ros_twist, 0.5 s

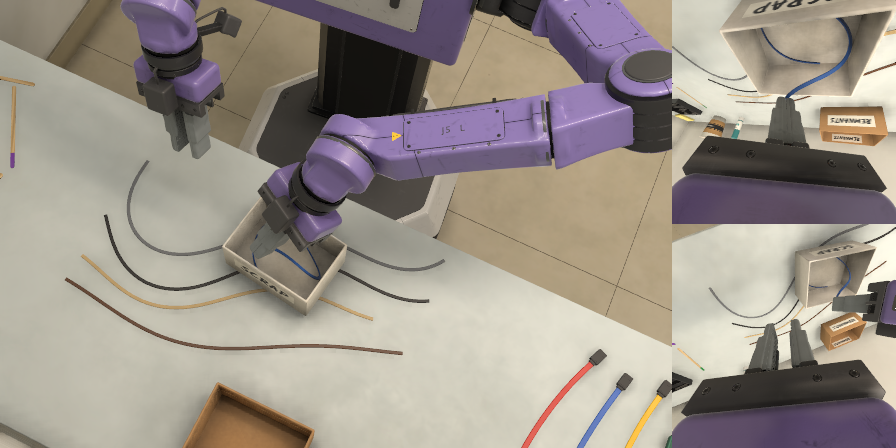R 427 -114 986, 34 20 -92, 13 96 26, 20. L 501 14 913, 39 -36 -85, 57 82 -9, 0. Camera 846 187 1979, -36 -8 -93, -34 94 5

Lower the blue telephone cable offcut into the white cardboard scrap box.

right_twist: {linear: {x: 0.000, y: 0.000, z: 0.000}, angular: {x: 0.00, y: 0.00, z: 0.00}}
right_gripper: {position: 0.020}
left_twist: {linear: {x: -0.030, y: -0.016, z: -0.069}, angular: {x: 0.28, y: -0.14, z: -0.45}}
left_gripper: {position: 0.000}
